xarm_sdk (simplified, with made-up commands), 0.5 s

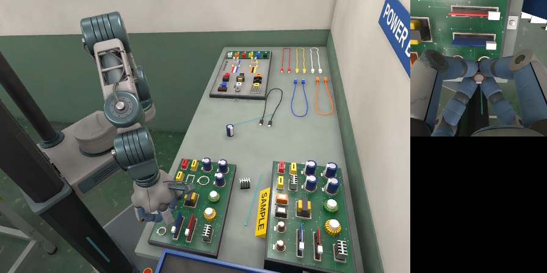R 30 -398 910, 0 0 -100, -98 21 0, 11, tips 0 -15 155, 15 0 155, 0 15 155, -15 0 155. Base. Camera -103 -795 1531, 46 57 -68, 70 -70 -12
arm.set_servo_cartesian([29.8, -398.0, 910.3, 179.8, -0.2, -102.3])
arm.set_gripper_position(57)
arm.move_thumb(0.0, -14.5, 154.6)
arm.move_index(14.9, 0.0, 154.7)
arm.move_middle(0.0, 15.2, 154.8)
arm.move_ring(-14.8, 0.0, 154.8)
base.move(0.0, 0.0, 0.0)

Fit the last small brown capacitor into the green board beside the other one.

arm.set_servo_cartesian([9.5, -386.2, 867.8, 179.2, 0.1, -104.3])
arm.set_gripper_position(3)
arm.move_thumb(0.0, 8.9, 139.2)
arm.move_index(-21.5, 0.0, 126.0)
arm.move_middle(0.0, -21.3, 126.0)
arm.move_ring(21.7, 0.0, 126.2)
base.move(-0.1, 0.0, 0.0)
